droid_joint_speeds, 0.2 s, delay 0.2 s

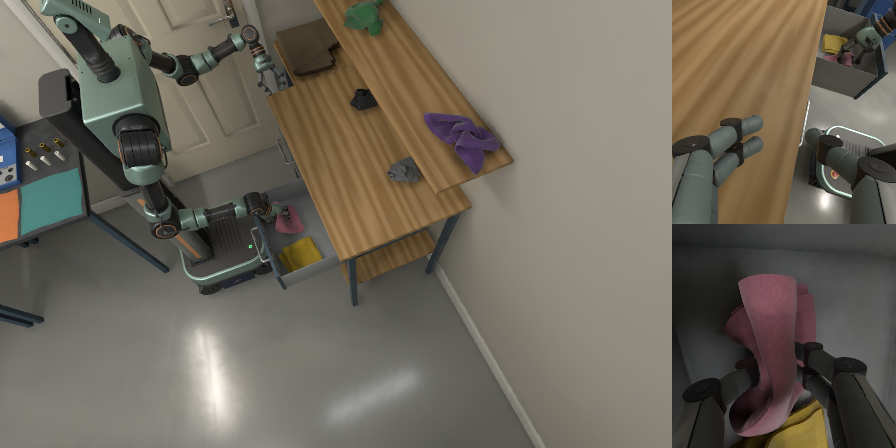R joints -21 8 100 14 -58 -2, 376 -258 678, 36 10 -93, 93 -1 36, 10, tips 0 -21 146, 12 7 146, -12 7 147. L joints 19 24 84 70 -95 23, 533 225 914, 10 -72 -68, -96 -25 12, 39, tips 0 29 146, 12 -28 146, -12 -28 146. Torso joints 743. Base. Camera 406 -1082 2148, 10 43 -90, 93 -35 -6

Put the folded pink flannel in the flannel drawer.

[0.06, 0.03, -0.08, 0.01, -0.12, 0.00, 1.00, 0.000, 0.000, 0.000, 0.000, 0.000, 0.000, 0.000, 0.000, 0.000, 0.00, 0.00, 0.00, 0.00, 0.00, 0.00, 0.68, 0.000, 0.000, 0.000, 0.000, 0.000, 0.000, 0.000, 0.000, 0.000, 0.000, 0.000, 0.000, 0.00]
